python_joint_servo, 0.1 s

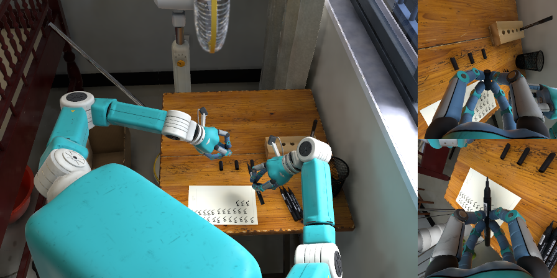R joints 60 6 -22 66 70 -100 117, 487 29 763, -31 57 -76, 26 -72 -64, 11, tips 0 -12 121, 13 0 121, 0 12 121, -12 0 121. L joints 56 60 -54 123 44 -61 -117, 514 163 791, 59 -36 -72, 74 -12 66, 12, tips 0 13 122, 13 0 122, 0 -13 122, -13 0 121. Torso joints 296. Base. Camera -204 -346 1773, 53 43 -73, 62 -78 0
right.servo_j([1.049, 0.106, -0.382, 1.159, 1.216, -1.745, 2.034])
right.gripper.move(0.011)
right.move_thumb(0.000, -0.012, 0.121)
right.move_index(0.013, 0.000, 0.121)
right.move_middle(0.000, 0.012, 0.121)
right.move_ring(-0.012, 0.000, 0.121)
left.servo_j([0.970, 1.041, -0.944, 2.147, 0.773, -1.061, -2.046])
left.gripper.move(0.012)
left.move_thumb(0.000, 0.013, 0.122)
left.move_index(0.013, 0.000, 0.122)
left.move_middle(0.000, -0.013, 0.122)
left.move_ring(-0.013, 0.000, 0.121)
torso.move(0.296)
base.move(0.000, 0.000, 0.000)

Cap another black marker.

right.servo_j([1.040, 0.058, -0.302, 1.078, 1.328, -1.732, 1.929])
right.gripper.move(0.000)
right.move_thumb(0.000, 0.009, 0.107)
right.move_index(-0.018, 0.000, 0.098)
right.move_middle(0.000, -0.016, 0.099)
right.move_ring(0.017, 0.000, 0.099)
left.servo_j([0.863, 1.028, -0.894, 2.205, 0.511, -0.898, -1.997])
left.gripper.move(0.000)
left.move_thumb(0.000, -0.008, 0.108)
left.move_index(-0.017, 0.000, 0.098)
left.move_middle(0.000, 0.017, 0.098)
left.move_ring(0.017, 0.000, 0.098)
